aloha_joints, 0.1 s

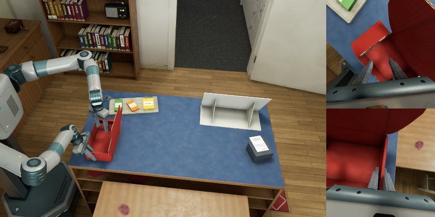R joints 90 24 -110 116 -125 75 -79, 601 -64 25, 42 0 -91, 0 -100 0, 14. L joints 92 30 -95 100 -88 82 -49, 613 110 107, 0 -6 -100, 88 -47 3, 60. Torso joints 725. Base. Camera 1117 -955 1429, -7 69 -72, 99 11 1
[1.614, 0.526, -1.665, 1.737, -1.534, 1.437, -0.850, 0.47, 1.570, 0.418, -1.915, 2.023, -2.183, 1.314, -1.387, 0.11, 0.725, 0.000, 0.000, 0.000]

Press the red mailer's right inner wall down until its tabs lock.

[1.610, 0.547, -1.695, 1.696, -1.554, 1.462, -0.492, 0.47, 1.565, 0.416, -1.919, 2.020, -2.189, 1.313, -1.384, 0.11, 0.729, 0.000, 0.000, 0.000]
